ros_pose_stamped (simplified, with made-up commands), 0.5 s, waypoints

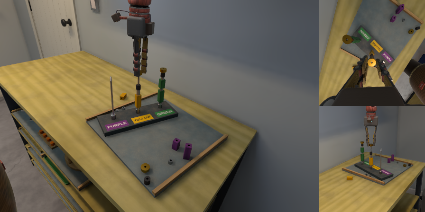R 641 -163 225, 0 -1 -100, -96 -29 0, 26. Base. Camera 107 -547 496, 74 40 -54, 51 -85 8
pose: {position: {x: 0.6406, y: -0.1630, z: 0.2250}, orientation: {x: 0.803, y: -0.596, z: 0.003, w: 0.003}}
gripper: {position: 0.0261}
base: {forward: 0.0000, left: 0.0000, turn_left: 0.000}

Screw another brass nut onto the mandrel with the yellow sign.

pose: {position: {x: 0.6399, y: -0.1630, z: 0.2244}, orientation: {x: 0.351, y: -0.937, z: 0.002, w: 0.002}}
gripper: {position: 0.0222}
base: {forward: 0.0001, left: 0.0000, turn_left: 0.000}
